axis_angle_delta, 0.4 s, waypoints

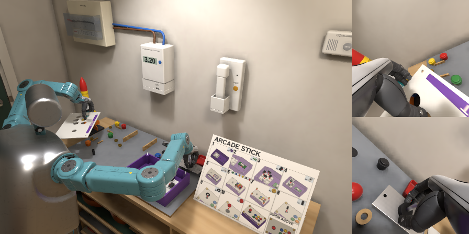R 606 -430 56, 0 0 -100, 100 -1 0, 25, tips 16 26 124, 23 67 124, 6 65 125. L 502 210 184, 3 2 -100, -88 -47 -4, 65, tips 14 -7 124, 21 -88 125, 4 -86 126. Base. Camera -236 -981 842, 71 53 -46, 60 -80 -1

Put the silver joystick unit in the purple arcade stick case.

right position: -0.7 0.3 2.9; rotation: 0.00 0.01 1.00 16.7; gripper: 1.0; thumb: 0.0 1.7 -0.5; index: 0.0 -0.5 -0.1; middle: 0.0 -1.2 -0.5
left position: 0.0 0.0 0.1; rotation: -0.44 0.90 0.02 0.4; gripper: 5.0; thumb: 0.2 -3.0 -0.4; index: -0.1 2.0 -0.2; middle: 0.0 0.9 -0.1
base: 0.0 0.0 0.0
